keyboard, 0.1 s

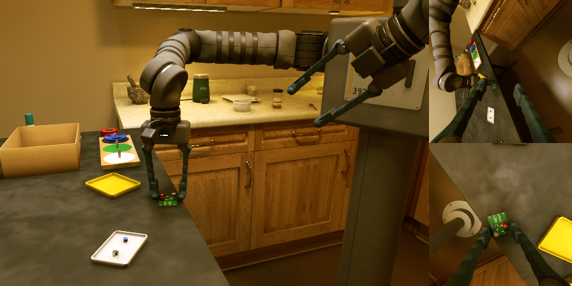R -101 327 673, 0 100 0, -100 0 3, 44. L 175 107 591, -52 64 56, 62 74 -27, 60. Camera 345, 0 30 95, 100 -1 0

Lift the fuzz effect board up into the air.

R> a1 q3 x5
